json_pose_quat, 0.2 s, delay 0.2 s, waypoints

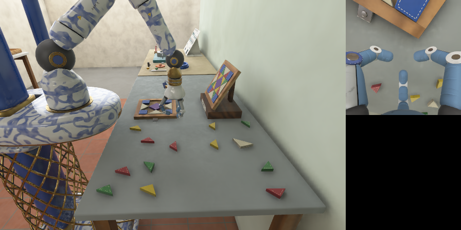R 453 120 47, -1 0 -100, 100 -1 -1, 41, tips 0 -28 132, 25 14 133, -25 14 133. Base. Camera 436 -645 470, 1 87 -49, 100 -2 -1
{"arm": {"position": [0.453, 0.120, 0.047], "rotation": [0.002, -0.710, -0.705, 0.004], "gripper": 0.041, "thumb": [0.000, -0.028, 0.132], "index": [0.025, 0.014, 0.133], "middle": [-0.025, 0.014, 0.133]}, "base": [0.000, 0.000, 0.000]}

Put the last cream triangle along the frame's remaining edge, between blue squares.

{"arm": {"position": [0.527, 0.051, 0.047], "rotation": [0.002, -0.707, -0.707, 0.005]}, "base": [0.001, 0.000, 0.000]}
